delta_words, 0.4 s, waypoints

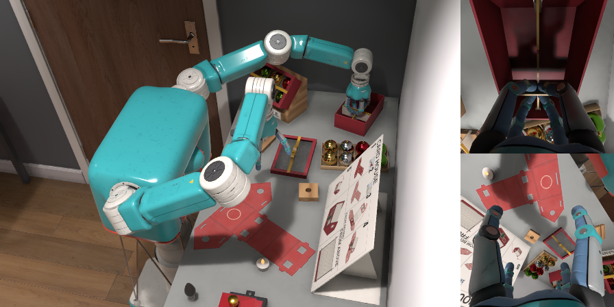R -3 1074 1101, 0 100 0, 27 0 96, 126, tips 0 -73 123, 72 0 123, 0 72 123, -72 0 123. L 340 1283 1482, -2 100 0, 98 2 19, 8, tips 0 11 123, 11 0 122, 0 -11 123, -11 0 123. Base. Camera 1341, -7 70 71, 100 9 0

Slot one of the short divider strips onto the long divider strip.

R tipaway 0 L right 1 open 12t500506500i506500500m500493500r494500500 B500500500
